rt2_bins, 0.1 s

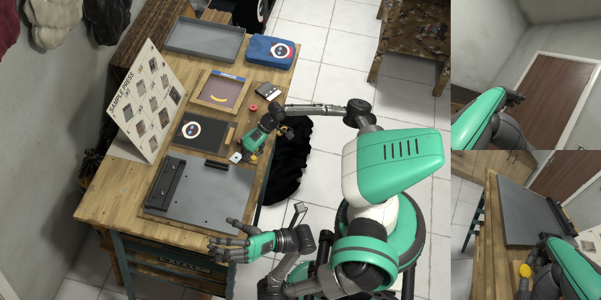R 477 -258 23, 3 2 -100, 60 80 4, 11, tips 17 26 105, 18 62 107, 7 43 75, -10 40 66, -21 39 60. L 448 326 457, 99 -12 -9, -15 -89 -44, 96, tips 15 12 123, 21 -106 124, 4 -106 125, -13 -107 122, -28 -104 102. Base. Camera 302 985 1640, 14 -61 -78, -96 -26 4

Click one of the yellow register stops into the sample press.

0 128 128 128 128 128 128 238 128 130 127 128 126 127 128 128 126 128 128 127 128 128 127 128 128 128 128 128 128 0 128 128 128 128 128 128 128 128 128 128 128 128 128 128 128 128 128 128
